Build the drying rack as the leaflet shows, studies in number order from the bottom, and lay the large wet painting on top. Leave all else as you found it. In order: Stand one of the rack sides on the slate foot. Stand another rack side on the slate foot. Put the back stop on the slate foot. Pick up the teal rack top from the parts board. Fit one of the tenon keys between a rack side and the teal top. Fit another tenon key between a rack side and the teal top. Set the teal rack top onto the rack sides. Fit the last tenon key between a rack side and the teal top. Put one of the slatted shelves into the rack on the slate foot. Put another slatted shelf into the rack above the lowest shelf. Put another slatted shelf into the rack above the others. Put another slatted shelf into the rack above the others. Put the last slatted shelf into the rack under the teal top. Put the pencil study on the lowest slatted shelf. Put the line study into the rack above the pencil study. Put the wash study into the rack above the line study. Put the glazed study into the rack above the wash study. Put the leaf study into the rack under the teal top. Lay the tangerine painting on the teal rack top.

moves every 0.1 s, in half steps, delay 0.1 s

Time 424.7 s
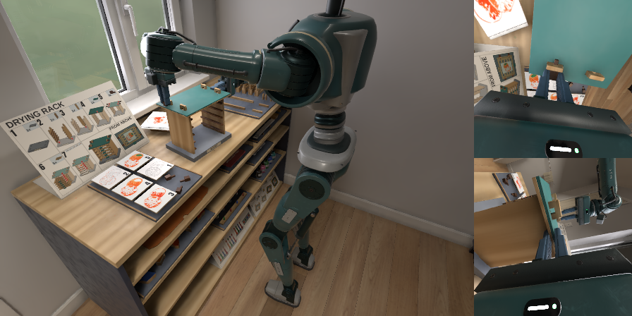C537 R471608517439500421500400500008e572580578 L430605479500600501580501439015e457541410

hold
hold
hold
L501500501501500499513
hold
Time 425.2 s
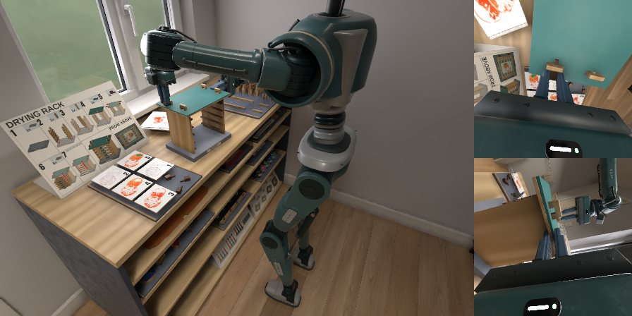C537 R471608517439500421500400500008e572580578 L430605479500600501580501440015e457540410

hold
hold
L500496500
L500488497
L502482489500490500500
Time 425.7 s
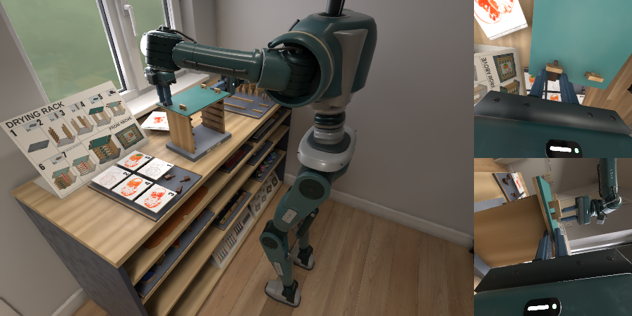C537 R471608517439500421500400500008e572580578 L430605479501600501580500440028e457540410

L507480471500476500500
L512486448503456500500
L516494426504436501500
L523512413503420500500
L528528412503410500500
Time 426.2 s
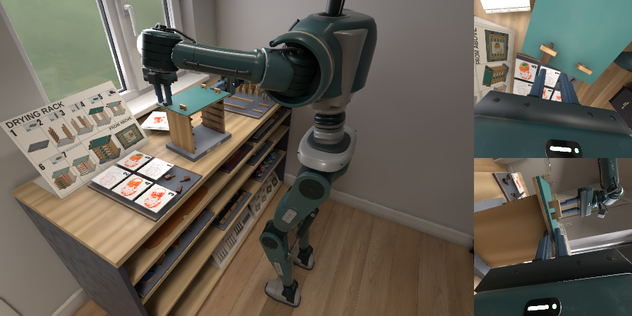C537 R471608517439500421500400500008e572580578 L432601469499600503594502467028e459537397

L533546419503408500500e521508417
L537560426503404497500
L542572436503404497500
L541580443501406499500
L539582449500406497500
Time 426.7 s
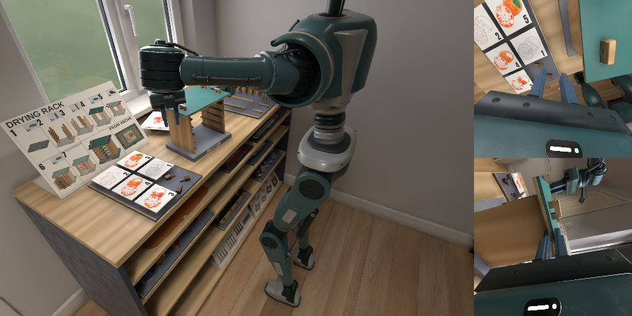C537 R471608517439500421500400500008e572580578 L442614448496600504587501550028e464541376

L532580453500404497500
L524576459500404497500e506524484
L517574464500408494500e501522496
L513568468500412494500e501528496
Re500498500 L511562473498420496500e504538490
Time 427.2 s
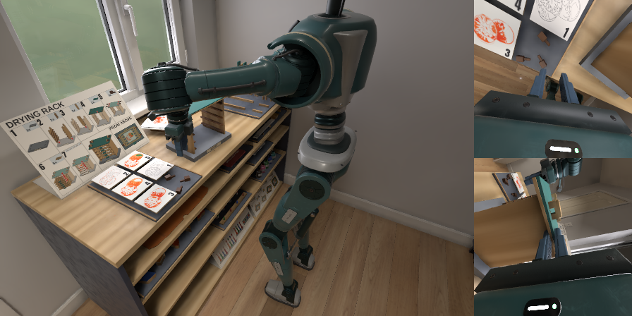C537 R471608517439500421500400500008e572580578 L449636436497600501518500598028e466549370

L510552477498434496500
L506540481500448497500
L505526488501464499500
L504516493501478499500
L501510496500488500500
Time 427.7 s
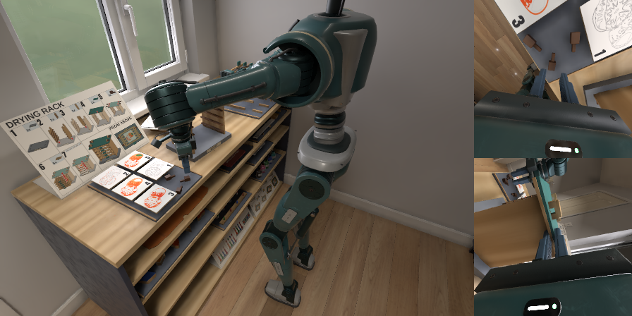C537 R471608517439500421500400500008e572580578 L452648431500600499463501593028e467556368

hold
L500500500500500500500
hold
hold
L500506500
L500514500
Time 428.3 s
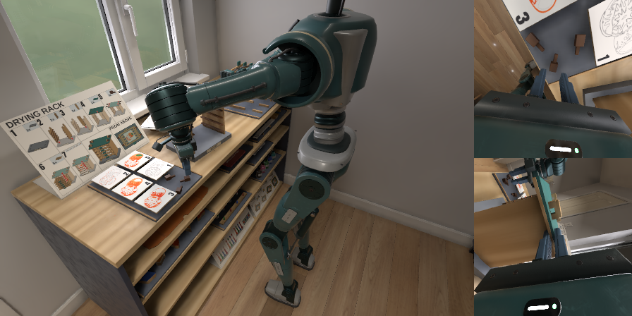C537 R471608517439500421500400500008e572580578 L452650430500600499458501591028e467556368

L500524500
L499532499
L499532499
L500528500
L500520500
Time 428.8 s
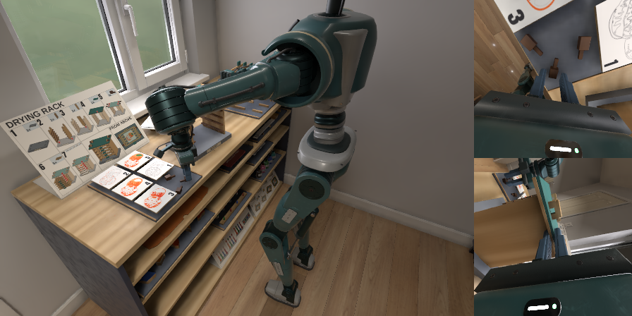C537 R471608517439500421500400500008e572580578 L452657430500600499458501591028e466559370

L500512500
L500506500
hold
hold
hold
L500500500500500500472
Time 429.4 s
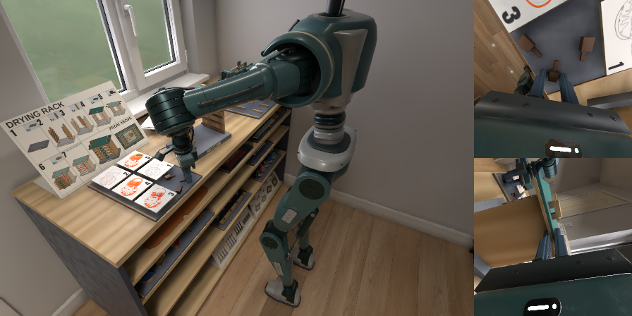C537 R471608517439500421500400500008e572580578 L452659430500600499458501591028e466560371

hold
hold
hold
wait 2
L501496499
L501488499
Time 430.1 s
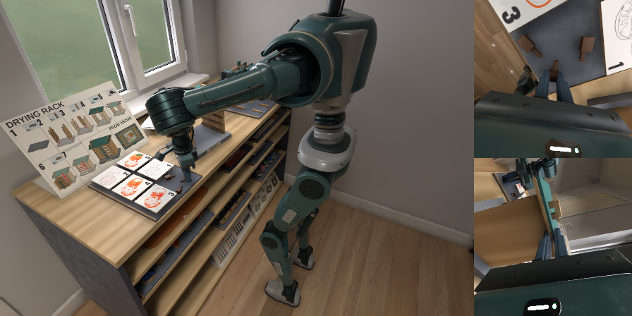C537 R471608517439500421500400500008e572580578 L452659430500600499458501591015e466560371

L504476504501498501500
L508460512
L518442525503498500500e501478496
L529426534503496500500e500472497
L538414545504496501500e497470500
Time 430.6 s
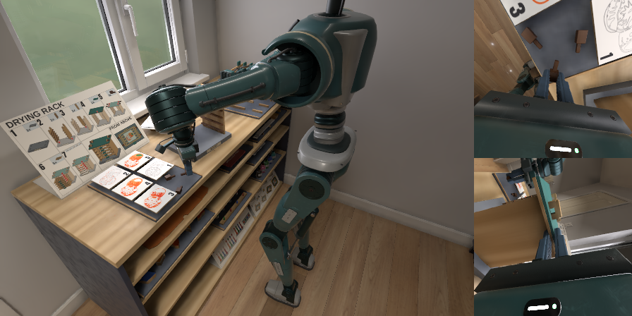C537 R471608517439500421500400500008e572580578 L454651433499600501457499590015e467557369

L545408554506494503500
L548408560506494503500
L548408560506494503500
L548406560506494503500
L547408559504494501500e484454545
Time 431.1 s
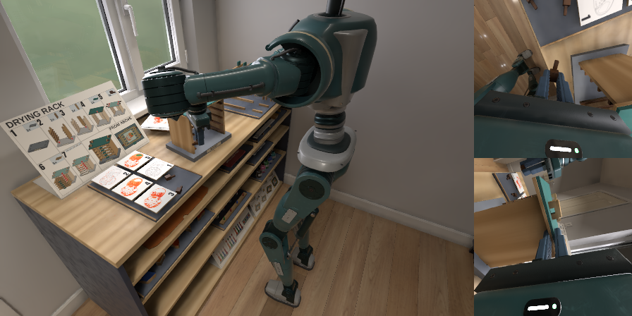C537 R471608517439500421500400500008e572580578 L464629445497600505453494588015e465550372

L541414565504494501500
L533422573501492501500
L520438583500490500500
L503454595497488497500
L491470605496486496500
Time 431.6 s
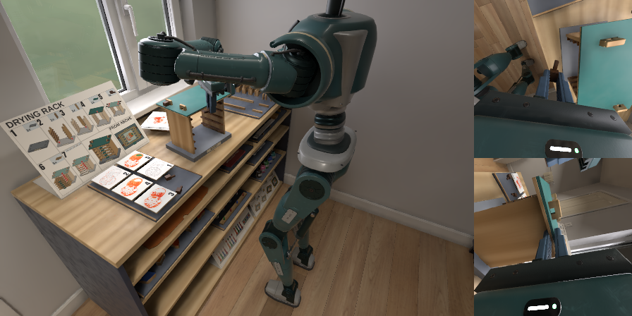C537 R471608517439500421500400500008e572580578 L475606463494599508447490584015e460538390

L484478613494484495500
L480482617494484495500
L479484619494484495500
L477484617494484495500
L479484616494484495500
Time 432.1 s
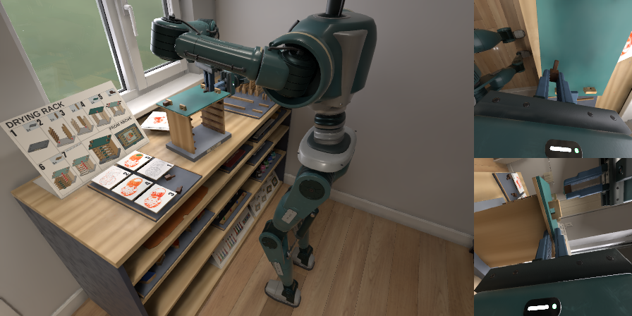C537 R471608517439500421500400500008e572580578 L471598496499600501434498575015e460535422

L479490613496484496500
L481496607497484497500
L487508588499486499500
L493524564501488501500
L500538538504490504500
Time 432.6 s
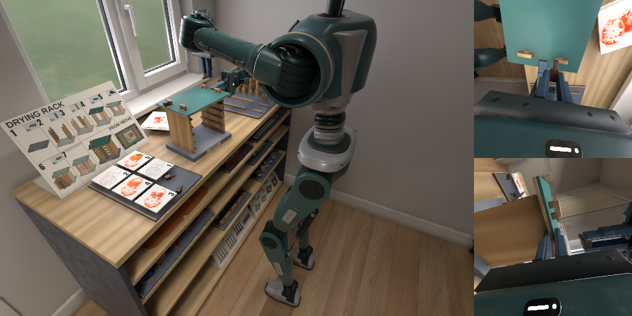C537 R471608517439500421500400500008e572580578 L467596524504600496424506565015e472539452

L504544517505494507500
L507540504503496506500
L504528498503498503500
L501514499
L500506500501500501500
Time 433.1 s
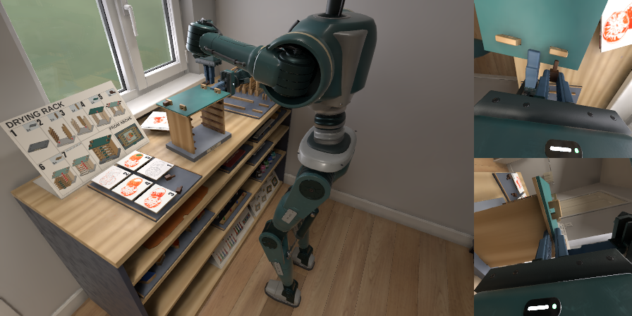C537 R471608517439500421500400500008e572580578 L468605530501600499420501561015e474544456

hold
hold
hold
L499500499
L498502496
L497504494
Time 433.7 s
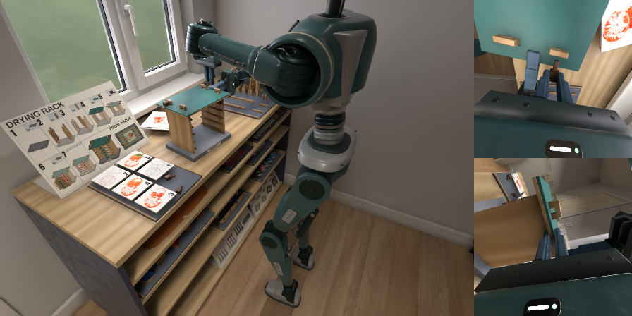C537 R471608517439500421500400500008e572580578 L468606530500600500420500561015e473544455

L495504493497500500500
L494504492
L494502492
L492502490
L494500489
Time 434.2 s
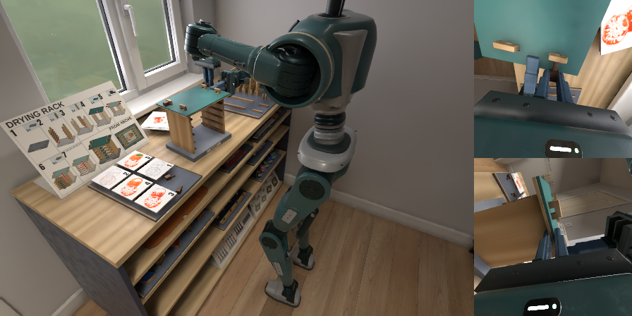C537 R471608517439500421500400500008e572580578 L467607528500600499420501561015e472544454

L495500490
L492500490
L492500490
L492500490
L494500492
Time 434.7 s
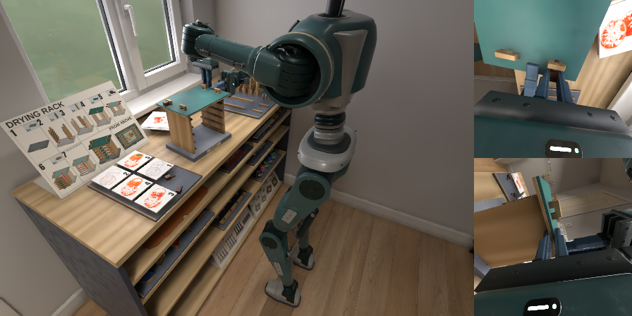C537 R471608517439500421500400500008e572580578 L465607525500600499420501561015e470544451

L494500495
L496500496
hold
R501500501
L499500499
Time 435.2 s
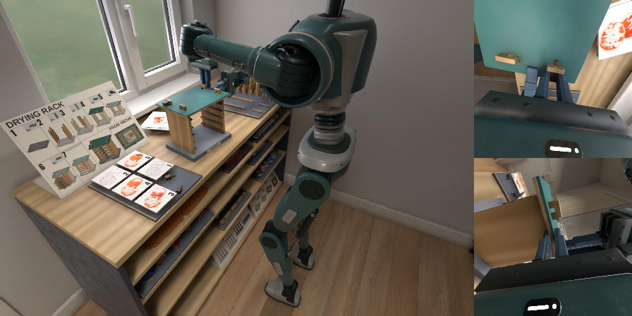C537 R470608517439500421500400500008e572580578 L464607524500600499420501561015e470544450

hold
L499500499500500500510
L499500499500500500509
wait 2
L500496500
L500488500
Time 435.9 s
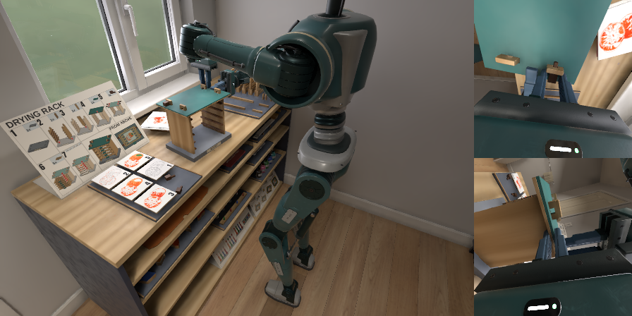C537 R471608517439500421500400500008e572580578 L464607524500600499420501561024e469544450

L501480499
L501474496500502500500
L499472483500510500500
L500472465500524500500
L501476439500540500500e472472439
